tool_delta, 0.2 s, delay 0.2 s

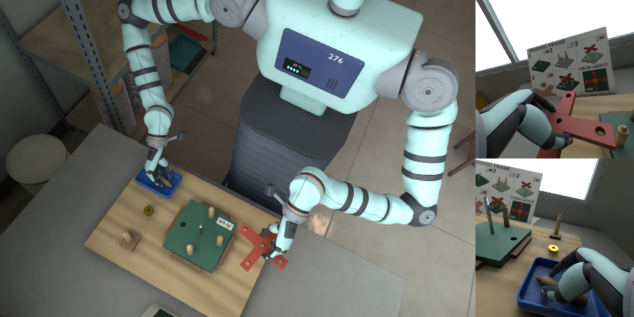R -130 994 429, 41 84 -36, -65 0 -76, 10, tips 13 22 104, 13 54 106, 5 36 57. L 151 868 206, -47 88 -4, -7 0 100, 25, tips 13 -12 105, 12 -63 106, 5 -37 56. Base. Camera 1041, 9 88 46, 100 -10 0

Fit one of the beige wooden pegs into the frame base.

R517501473500500500502t500499500i499503500m500500503 L500500500500500500485t499495499i501505499m500500500 B500500500
